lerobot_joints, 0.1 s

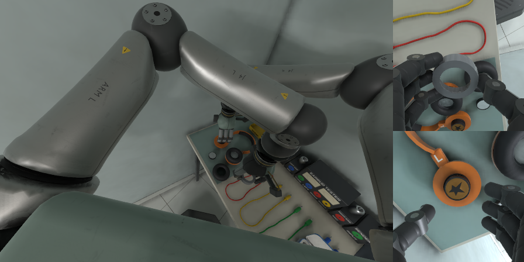R joints 103 12 -112 89 -70 12 -25, 545 -39 89, 1 0 -100, -98 -20 -1, 55, tips 0 -37 145, 23 37 147, 0 36 147, -23 35 146. L joints 112 -13 -101 105 -70 17 138, 328 -139 142, 0 1 -100, -32 95 1, 46, tips 0 29 144, 23 -26 146, 0 -35 147, -23 -25 146. Torso joints 707. Base. Camera 129 13 624, 60 12 -79, 19 -98 0
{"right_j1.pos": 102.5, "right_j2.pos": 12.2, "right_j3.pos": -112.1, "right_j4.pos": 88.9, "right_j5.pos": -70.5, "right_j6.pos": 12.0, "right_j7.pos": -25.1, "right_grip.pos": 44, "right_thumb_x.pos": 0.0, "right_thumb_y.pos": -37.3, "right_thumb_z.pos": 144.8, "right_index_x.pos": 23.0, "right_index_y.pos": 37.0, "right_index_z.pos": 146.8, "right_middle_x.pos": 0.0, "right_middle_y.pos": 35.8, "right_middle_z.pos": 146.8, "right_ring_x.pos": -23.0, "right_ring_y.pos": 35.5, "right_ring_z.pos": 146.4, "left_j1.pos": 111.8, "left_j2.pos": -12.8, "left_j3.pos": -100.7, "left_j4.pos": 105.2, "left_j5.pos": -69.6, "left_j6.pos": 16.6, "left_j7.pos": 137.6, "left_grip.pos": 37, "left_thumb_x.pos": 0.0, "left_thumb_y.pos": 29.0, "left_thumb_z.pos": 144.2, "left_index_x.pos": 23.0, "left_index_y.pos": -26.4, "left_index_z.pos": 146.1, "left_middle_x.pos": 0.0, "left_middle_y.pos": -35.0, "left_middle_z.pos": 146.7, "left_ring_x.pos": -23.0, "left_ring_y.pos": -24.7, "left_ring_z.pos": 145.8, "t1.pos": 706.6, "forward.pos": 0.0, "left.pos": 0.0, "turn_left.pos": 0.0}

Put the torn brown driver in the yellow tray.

{"right_j1.pos": 102.3, "right_j2.pos": 12.2, "right_j3.pos": -112.3, "right_j4.pos": 88.5, "right_j5.pos": -70.3, "right_j6.pos": 12.0, "right_j7.pos": -25.5, "right_grip.pos": 44, "right_thumb_x.pos": 0.0, "right_thumb_y.pos": -37.8, "right_thumb_z.pos": 144.9, "right_index_x.pos": 23.0, "right_index_y.pos": 36.5, "right_index_z.pos": 146.8, "right_middle_x.pos": 0.0, "right_middle_y.pos": 36.3, "right_middle_z.pos": 146.8, "right_ring_x.pos": -23.0, "right_ring_y.pos": 35.8, "right_ring_z.pos": 146.5, "left_j1.pos": 111.8, "left_j2.pos": -12.8, "left_j3.pos": -100.7, "left_j4.pos": 105.2, "left_j5.pos": -69.6, "left_j6.pos": 16.6, "left_j7.pos": 137.6, "left_grip.pos": 25, "left_thumb_x.pos": 0.0, "left_thumb_y.pos": -6.8, "left_thumb_z.pos": 127.5, "left_index_x.pos": 23.0, "left_index_y.pos": -8.1, "left_index_z.pos": 140.7, "left_middle_x.pos": 0.0, "left_middle_y.pos": -5.9, "left_middle_z.pos": 139.1, "left_ring_x.pos": -23.0, "left_ring_y.pos": -8.8, "left_ring_z.pos": 141.0, "t1.pos": 706.6, "forward.pos": 0.0, "left.pos": 0.2, "turn_left.pos": 0.0}
